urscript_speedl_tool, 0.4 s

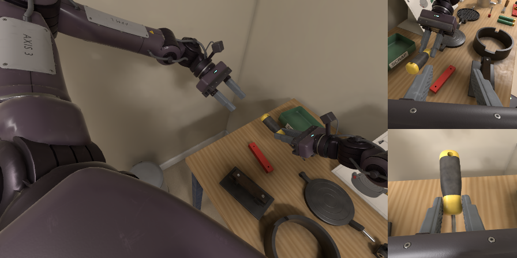R 306 522 361, -50 55 67, 81 3 58, 26. L 130 399 399, 72 46 -53, -59 0 -81, 55. Base. Camera 1507, 0 81 59, 100 0 0

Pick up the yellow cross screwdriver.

speedl(in_tool([0.104, -0.117, -0.125, 0.42, 0.42, -0.26]), a=5) # right
rq_move(255) # right
speedl(in_tool([0.065, 0.003, 0.057, 0.00, 0.00, 0.00]), a=5) # left
rq_move(128) # left
set_base([0.000, 0.000, 0.000])
